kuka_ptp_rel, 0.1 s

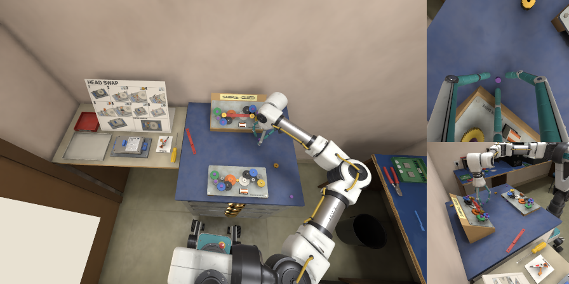R joints 97 40 -90 96 92 -92 -54, 642 -186 17, -1 0 -100, -34 94 0, 41, tips 0 -27 199, 23 13 199, -23 13 199. Torso joints 296. Base. Camera 113 1 908, 47 7 -88, 13 -99 0

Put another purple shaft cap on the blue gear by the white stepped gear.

GRIP(41.2)
